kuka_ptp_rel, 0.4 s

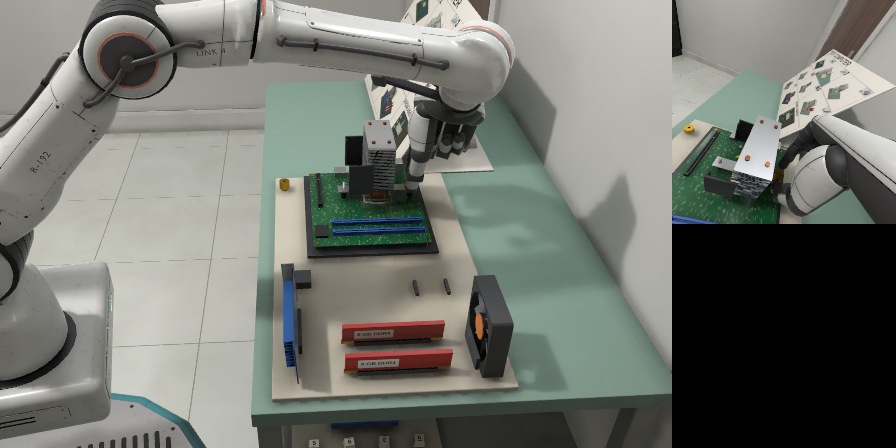R joints 5 36 66 11 93 -105, 697 95 70, -17 7 -98, 38 92 0, 11, tips 20 43 176, 22 90 178, 9 61 99, -14 58 91, -31 57 82. Torso joints 298. Base. Camera 346 -788 644, 20 79 -58, 97 -24 0

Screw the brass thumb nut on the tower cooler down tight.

PTP_REL {A1 -1.62, A2 10.83, A3 -18.05, A4 -13.52, A5 22.78, A6 -20.90}
GRIP(6.5)
SET_thumb({thumb_x 1.3, thumb_y 3.7, thumb_z 0.6})
SET_index({index_x 0.2, index_y -2.6, index_z 1.1})
SET_middle({middle_x 0.4, middle_y 0.7, middle_z 5.8})
SET_ring({ring_x 0.5, ring_y -1.0, ring_z 1.1})
SET_little({little_x 0.8, little_y -2.0, little_z 2.7})
